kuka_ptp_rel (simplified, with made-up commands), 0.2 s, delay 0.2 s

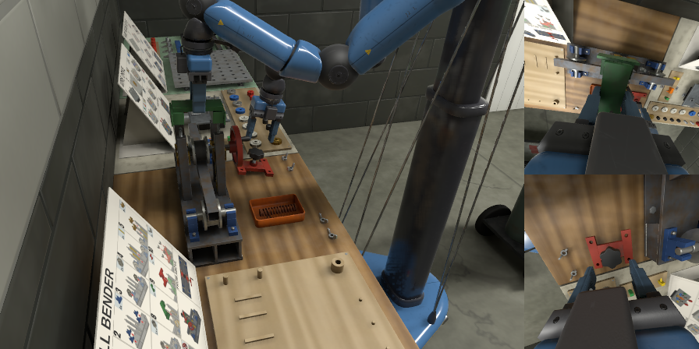R joints -11 -11 107 -2 -84 -80, 415 -162 126, 22 0 -97, 97 1 22, 62. L joints -19 38 82 0 -115 19, 615 35 344, 7 -3 -100, 0 -100 3, 40. Torso joints 845. Base. Camera 692 954 758, -21 -80 -56, -97 24 1

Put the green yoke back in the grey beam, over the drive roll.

R: PTP_REL {A1 0.07, A2 0.02, A3 -0.10, A4 0.04, A5 0.06, A6 -0.06}
L: PTP_REL {A1 -0.36, A2 0.20, A3 -3.38, A4 -0.04, A5 2.21, A6 0.41}
L: GRIP(29.9)
